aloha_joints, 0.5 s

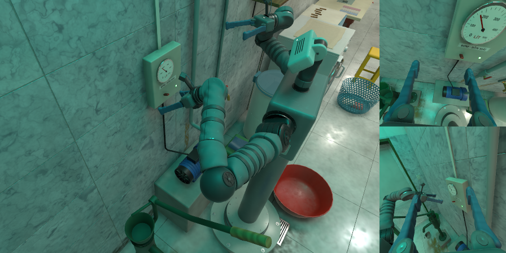R joints 86 43 -20 142 -126 87 30, 353 -58 1432, 58 81 -7, 80 -58 -12, 124. L joints 149 75 -117 142 -126 86 38, 465 277 1219, 77 -9 -63, -12 -99 0, 124. Camera 20 946 1919, 32 -61 -73, -86 -50 3
[2.599, 1.305, -2.037, 2.477, -2.206, 1.492, 0.671, 1.00, 1.494, 0.743, -0.342, 2.477, -2.193, 1.524, 0.522, 1.00]

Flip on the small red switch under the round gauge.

done
